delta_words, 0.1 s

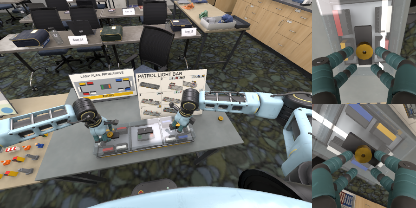R 132 565 284, 0 100 0, 70 0 71, 37, tips 19 -27 131, 19 26 131, -19 21 130, -19 -21 130. L -255 564 236, 0 100 0, 9 0 -100, 37, tips 19 27 131, 19 -26 131, -19 -21 130, -19 21 130. Base. Camera 1530, 0 79 61, 100 0 0

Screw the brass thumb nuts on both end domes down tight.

R right 6 away 11 ccw 36 close 1t500501500i500500500m500505501r500496501 L right 4 down 1 near 11 ccw 36 close 1t500499500i500500500m500497501r500504501 B500500500
